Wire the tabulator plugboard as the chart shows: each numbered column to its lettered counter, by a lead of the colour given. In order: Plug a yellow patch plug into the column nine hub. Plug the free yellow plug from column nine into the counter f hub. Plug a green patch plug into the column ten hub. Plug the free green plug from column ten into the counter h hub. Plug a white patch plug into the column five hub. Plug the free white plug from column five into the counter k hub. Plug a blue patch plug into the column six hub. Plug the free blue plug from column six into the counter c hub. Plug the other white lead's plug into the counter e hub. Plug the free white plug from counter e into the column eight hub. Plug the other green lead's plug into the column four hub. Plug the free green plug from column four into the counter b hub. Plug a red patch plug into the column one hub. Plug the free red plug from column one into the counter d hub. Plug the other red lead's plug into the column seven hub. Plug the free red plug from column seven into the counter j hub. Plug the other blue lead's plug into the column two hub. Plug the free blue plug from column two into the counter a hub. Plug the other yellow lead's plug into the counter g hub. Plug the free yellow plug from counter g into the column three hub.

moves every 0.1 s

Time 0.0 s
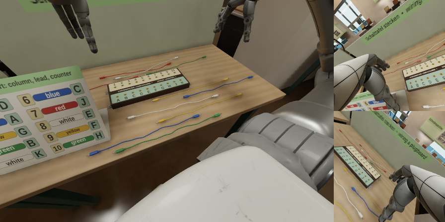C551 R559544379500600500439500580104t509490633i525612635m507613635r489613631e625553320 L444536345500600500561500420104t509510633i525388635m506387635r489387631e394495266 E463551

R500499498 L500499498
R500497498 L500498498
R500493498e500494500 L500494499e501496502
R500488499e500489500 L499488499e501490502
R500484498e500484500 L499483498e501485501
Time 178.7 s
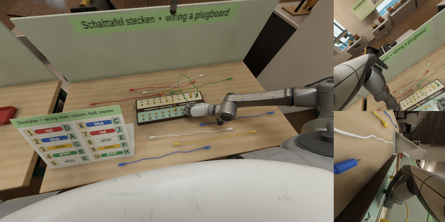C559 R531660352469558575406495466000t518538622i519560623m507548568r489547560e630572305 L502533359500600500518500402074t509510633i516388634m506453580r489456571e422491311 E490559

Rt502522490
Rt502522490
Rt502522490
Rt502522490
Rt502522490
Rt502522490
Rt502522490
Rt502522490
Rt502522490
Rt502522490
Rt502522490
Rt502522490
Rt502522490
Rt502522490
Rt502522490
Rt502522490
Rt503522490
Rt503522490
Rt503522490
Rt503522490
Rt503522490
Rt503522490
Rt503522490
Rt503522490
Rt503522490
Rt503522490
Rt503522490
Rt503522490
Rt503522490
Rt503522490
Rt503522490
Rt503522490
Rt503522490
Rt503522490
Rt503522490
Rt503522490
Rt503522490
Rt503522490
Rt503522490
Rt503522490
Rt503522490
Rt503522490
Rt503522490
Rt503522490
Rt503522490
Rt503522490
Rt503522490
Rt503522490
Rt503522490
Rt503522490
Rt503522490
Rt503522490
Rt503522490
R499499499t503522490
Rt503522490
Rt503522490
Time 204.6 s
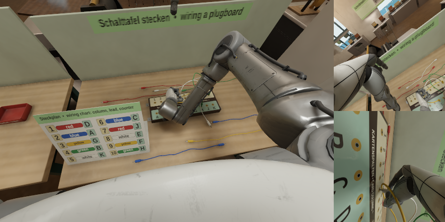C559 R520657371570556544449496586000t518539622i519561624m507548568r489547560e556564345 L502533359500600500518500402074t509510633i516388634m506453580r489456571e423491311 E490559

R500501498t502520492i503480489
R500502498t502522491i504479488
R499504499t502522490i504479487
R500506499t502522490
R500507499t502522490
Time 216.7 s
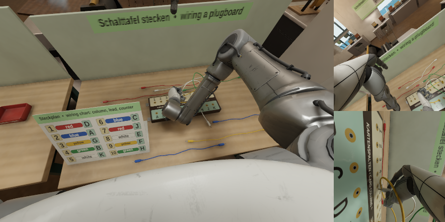C559 R523655371568557546450491586000t518540621i520562624m507548568r489547560e559563345 L502532359500600500518500402074t509510633i516388634m506453580r489456571e423491311 E490559

R491498496t502521491
R493498495t502521491
Rt502522490
Rt502522490
Rt502522491
Rt502521491
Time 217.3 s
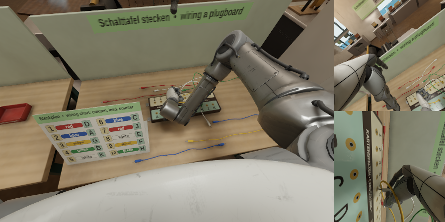C559 R520654370568557546450491586000t518540622i520562624m507548568r489547560e557564345 L502532359500600500518500402074t509510633i516388634m506453580r489456571e423491311 E490559

Rt502521490
R500499499502500499500t502522490
R500500499505500498500t502522490
R500500499505500498500t502521491
R500500499t502521491
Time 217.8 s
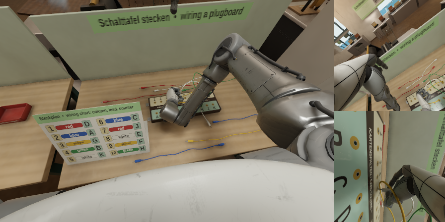C559 R521654370569553549449487585000t518540622i520562624m507548568r489547560e556566345 L502532359500600500518500402074t509510633i516388634m506453580r489456571e423491311 E490559

R499501499t502521491
R499503499t502522490
R500503499t502522490e496500500
R500503499t502522490
Rt502521491
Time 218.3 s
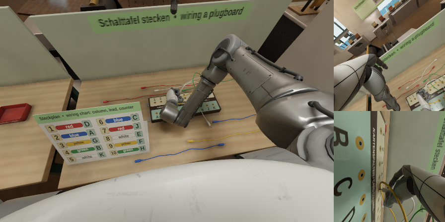C559 R520656371569553549449487585000t518540622i520562624m507548568r489547560e555567345 L502532359500600500518500402074t509510633i516388634m506453580r489456571e423491311 E490559

Rt502521491
Rt502521491
Rt502521491
Rt502521491
Rt502522491
Rt502522491
R500501499t502522490
R500502499t502522490
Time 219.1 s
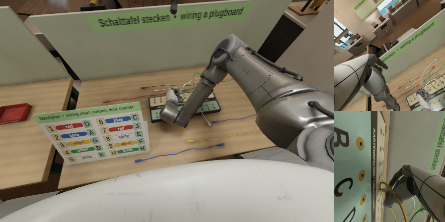C559 R520656371569553549449487585000t518540622i520562624m507548568r489547560e555567345 L502532359500600500518500402074t509510633i516388634m506453580r489456571e423491311 E490559

R500504499t502521490
R501506499t502521491
R500507499t502521491
R500508499t502521491
R500509499t502521491
